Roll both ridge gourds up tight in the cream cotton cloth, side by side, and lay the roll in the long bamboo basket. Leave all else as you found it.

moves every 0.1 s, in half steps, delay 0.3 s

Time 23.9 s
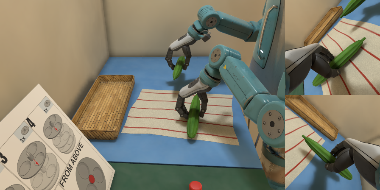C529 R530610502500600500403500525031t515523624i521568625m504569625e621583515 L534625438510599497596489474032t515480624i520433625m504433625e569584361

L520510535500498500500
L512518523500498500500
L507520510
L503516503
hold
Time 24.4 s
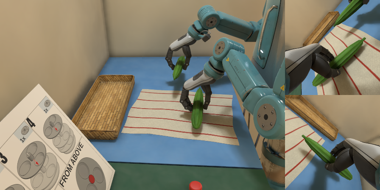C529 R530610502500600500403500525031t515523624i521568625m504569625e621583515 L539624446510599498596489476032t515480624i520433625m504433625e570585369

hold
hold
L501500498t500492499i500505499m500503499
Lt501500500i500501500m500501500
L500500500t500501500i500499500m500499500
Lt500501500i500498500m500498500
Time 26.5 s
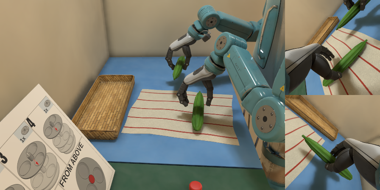C529 R530610502500600500403500525031t515523624i521568625m504569625e621583515 L538617442507600497592492463057t515489625i521417625m504417625e568584365

R498504451 L479492428507562505500
R494508425 L488496438505562502500
R492508405 L498498449504564502500
R493508392500498500500e467508461 L507502459502564501500
R493510388e452502485 L512502464501564498500
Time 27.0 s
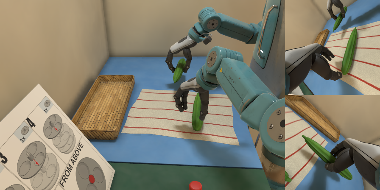C529 R529611495500600500403500525031t515523624i521568625m504569625e620584512 L531614422500600500558500419058t515490625i522417625m504417625e557567332

R492510389e440498491 L514502469501562498500
R491510391e438496481 L514502469501562498500
R494516404e454496466 L512502473501556498500
R495526421e477500459 L510500478500544500500
R497536446 L508500486500528500500
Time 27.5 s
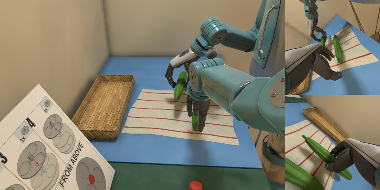C529 R527614466500600501403500524031t515523624i521568625m504569625e609586502 L533614412500600502504502400058t515490625i522417625m504417625e549548320

R499544473
R501542492 L500500500498504499500
R500532500
R499518502
R499508502
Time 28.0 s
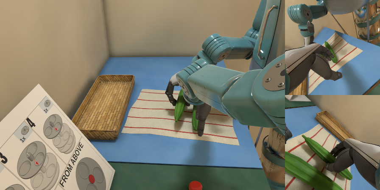C529 R526623451500600500403500525031t515523624i521568625m504569625e603586494 L535614407500600502476502403058t515490625i522417625m504417625e546543319

hold
hold
hold
Rt500507499i500495499m500498500
Rt500499500i500499500m500499500
Ri500501500m500501500
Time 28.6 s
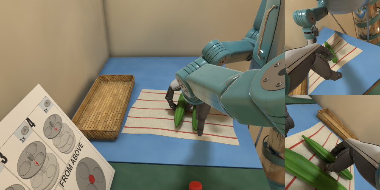C529 R526627451500600500403500524031t515523624i521568625m504569625e604586494 L535614407500600501476501403058t515490625i522417625m504417625e545543319

Rt500499500i500502500m500502500
Rt500499500i500502500m500503500
Rt500498500i500503500m500503500
Rt500495500i500507500m500505500
Rt500497500
Rt500499500i500503500
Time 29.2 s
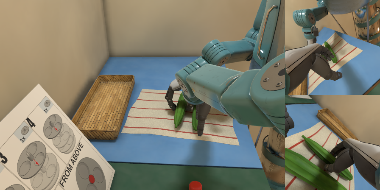C529 R526627451500600500403500524036t515520624i521571626m504571626e604586494 L535614407500600501476501403058t515490625i522417625m504417625e545543319

hold
R502494501
R502482501
R499468506500496500500t500495500i500504500m500505500
R495456515500490500500t500493500i500507500m500507500
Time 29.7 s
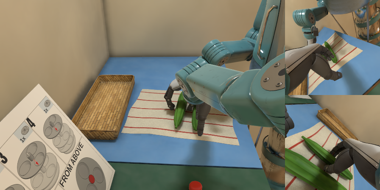C529 R526626451500600500403500524045t515517624i521577626m504576626e604586494 L535614407500600501476501403058t515490625i522417625m504417625e545543319

R490456528500478500500
R481468538500464500500
R475480548500452500500e477478586
R472488553499446502500e474470598
R471490555499444502500
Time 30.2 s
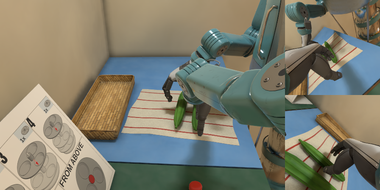C529 R525618454500600500401500516056t515511624i521582626m504582626e603586499 L535614407500600501476501403058t515490625i522417625m504417625e545543319

R470492552500442500500
R471494546500442500500 L500500500
R473496536497442501500
R475498526498442499500
R476498520498444499500
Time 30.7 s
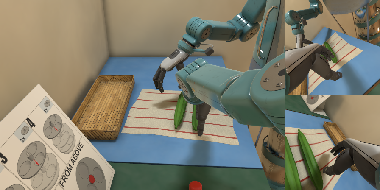C529 R518614468499600500405499468058t515510624i521583626m504583626e596577522 L535614407500600501476501403058t515490625i522417625m504417625e545543319

R477500518500444500500
R479500517500442500500
R478500516500442500500
R478500514498444499500
R482500512498454499500
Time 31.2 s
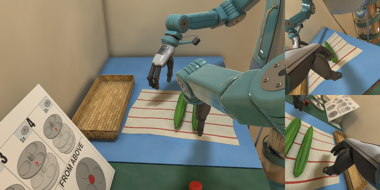C529 R511614475499600499434499425058t515510624i521583626m504583626e586566534 L535614407500600501476501403058t515490625i522417625m504417625e545543319

R488498508500468500500
R494498504500482500500
R497500501500492500500
hold
hold
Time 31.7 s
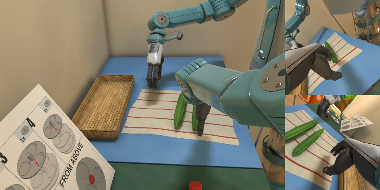C529 R506614479500600498473498404058t515510624i521583626m504583626e575560531 L535614407500600501476501403058t515490625i522417625m504417625e545543319

hold
Li499499501m500501500
Lt500505500i498493501m500510497
Lt500513500i496486500m501530480
Lt500519499i495485499m502536462
Lt500517498i496486498m502526459
